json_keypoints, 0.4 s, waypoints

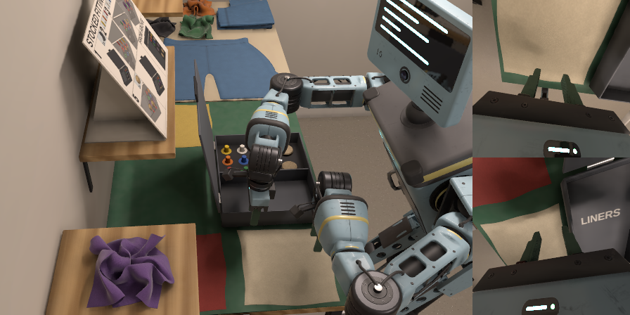R 525 23 106, 6 0 -100, -5 -100 0, 42. L 366 117 94, 6 0 -100, -6 -100 0, 42. Base. Camera 701 902 1126, -10 -73 -67, -99 10 3
{"right": {"points": [517.3, 23.3, 225.6, 526.6, 53.5, 105.8, 523.5, -8.0, 105.9]}, "left": {"points": [358.6, 117.2, 214.1, 364.0, 86.1, 94.2, 367.9, 147.8, 94.3]}, "base": [0.0, 0.0, 0.000]}

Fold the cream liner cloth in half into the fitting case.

{"right": {"points": [523.2, 91.8, 196.7, 532.3, 122.9, 77.2, 531.7, 61.3, 76.9]}, "left": {"points": [340.6, 122.8, 179.2, 342.8, 91.2, 59.4, 344.8, 153.0, 59.1]}, "base": [0.0, 0.2, 0.000]}
